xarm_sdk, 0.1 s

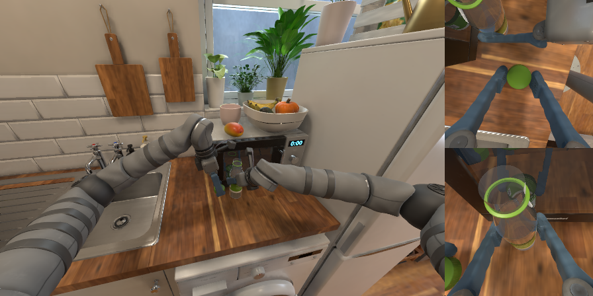R 631 9 97, 66 35 -67, 47 -88 0, 56. L 534 77 134, 9 -22 -97, -94 -35 -1, 40. Camera 110 11 544, 87 11 -48, 12 -99 0
right.set_servo_cartesian([631.1, 9.2, 97.4, -180.0, -48.1, 28.2])
right.set_gripper_position(384)
left.set_servo_cartesian([533.7, 76.9, 134.1, -179.7, -13.9, -69.4])
left.set_gripper_position(273)

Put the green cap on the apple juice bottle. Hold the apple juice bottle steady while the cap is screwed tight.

right.set_servo_cartesian([629.0, 10.0, 97.4, -180.1, -48.1, 28.2])
right.set_gripper_position(320)
left.set_servo_cartesian([536.3, 75.0, 189.1, -179.7, -13.9, -56.9])
left.set_gripper_position(2)
